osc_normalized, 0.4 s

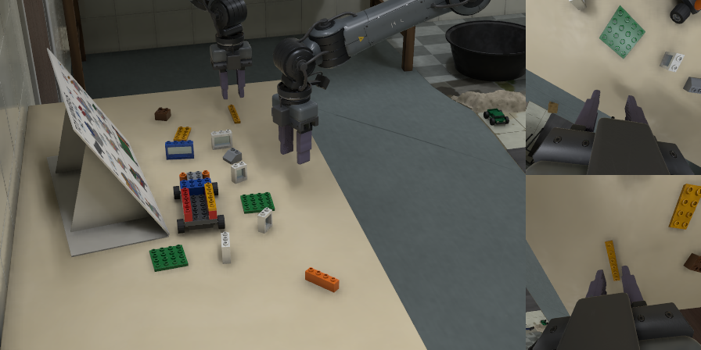R -83 -189 64, 0 0 -100, 71 -71 0, 30. L 143 128 87, 0 0 -100, -35 -94 0, 45. Base. Camera 1465 940 925, -72 -49 -50, -55 84 -3

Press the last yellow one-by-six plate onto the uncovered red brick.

[0.000, -0.001, -0.079, 0.000, 0.000, 0.000, 0.37, 0.000, 0.000, 0.000, 0.000, 0.000, 0.000, 0.03, 0.000, 0.000, 0.000]
